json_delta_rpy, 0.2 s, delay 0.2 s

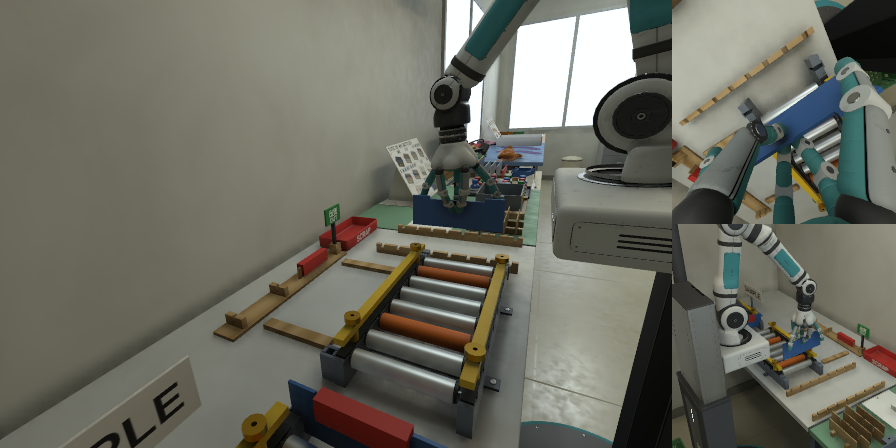R 353 -55 193, -9 0 -100, -6 100 1, 2, tips 0 -7 146, 89 -29 145, 6 8 148, -6 8 148, -90 -29 145. Base. Camera 191 740 421, 51 -80 -31, -85 -51 -8

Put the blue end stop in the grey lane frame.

{"arm": {"position": {"x": 0.7, "y": -0.9, "z": -30.1}, "rotation": {"roll": 0.0, "pitch": -0.3, "yaw": -0.2}, "grip": 0.00}}
